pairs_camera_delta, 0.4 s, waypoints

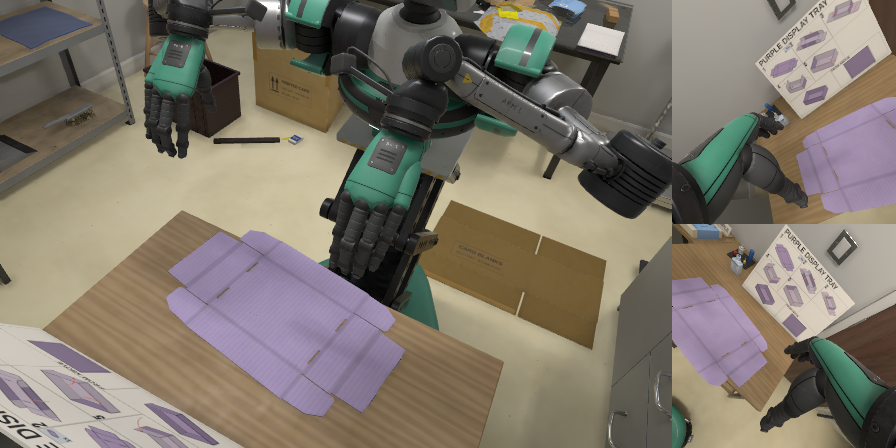R -227 -157 759, -4 64 77, -28 73 -62, 96, tips 15 -12 123, 21 106 124, 4 106 125, -13 107 122, -28 104 102. L 31 10 607, -8 70 71, 47 -60 65, 96, tips 15 12 123, 21 -106 124, 4 -106 125, -13 -107 122, -28 -104 102. Base. Camera 688, 8 -70 -71

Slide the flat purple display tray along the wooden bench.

R: position x=-16 y=+51 z=+17 rotation rx=-0.4 ry=-0.1 rz=+0.1 grip=-21 thumb thumb_x=+0 thumb_y=+16 thumb_z=+1 index index_x=+0 index_y=-16 index_z=+1 middle middle_x=+0 middle_y=-15 middle_z=+0 ring ring_x=+0 ring_y=-15 ring_z=+0 little little_x=+1 little_y=-10 little_z=+5 | L: position x=+10 y=+57 z=+12 rotation rx=+0.1 ry=+6.4 rz=+5.0 grip=-20 thumb thumb_x=+0 thumb_y=-15 thumb_z=+1 index index_x=+0 index_y=+16 index_z=+1 middle middle_x=+0 middle_y=+15 middle_z=+0 ring ring_x=+0 ring_y=+15 ring_z=+0 little little_x=+0 little_y=+10 little_z=+5 | base forward=+0 left=+0 turn_left=+0.0
